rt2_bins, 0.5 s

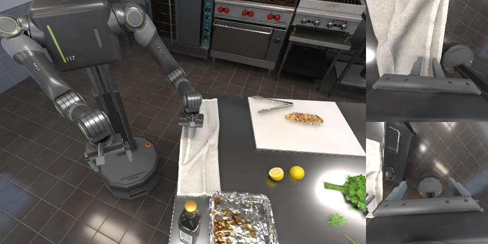R 600 9 195, 0 0 -100, 0 -100 0, 110. L 468 361 50, 7 -7 -99, -44 -90 3, 27. Camera 1060 115 834, -64 23 -73, 35 94 -1

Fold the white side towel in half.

0 128 128 128 128 128 128 0 128 128 115 127 127 128 192
